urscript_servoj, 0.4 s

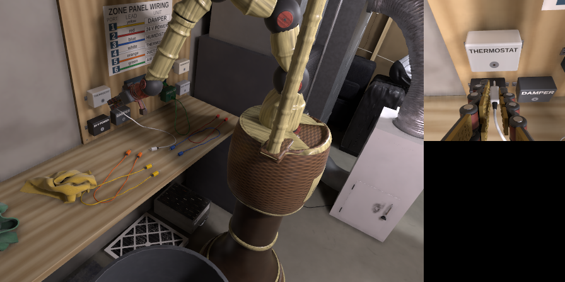R joints -32 22 40 95 49 -35 -22, 684 268 1097, 80 -1 -60, -1 -100 1, 13. Torso joints 423. Base. Camera -228 1006 1738, 39 -72 -58, -83 -55 12
servoj([-0.5580, 0.3890, 0.6902, 1.6544, 0.8475, -0.6135, -0.3826])
rq_move(230)
set_torso([0.423])
set_base([0.000, 0.000, 0.0000])

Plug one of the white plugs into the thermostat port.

servoj([-0.5581, 0.3988, 0.6855, 1.6449, 0.8607, -0.6224, -0.3870])
rq_move(255)
set_base([0.000, 0.000, 0.0001])
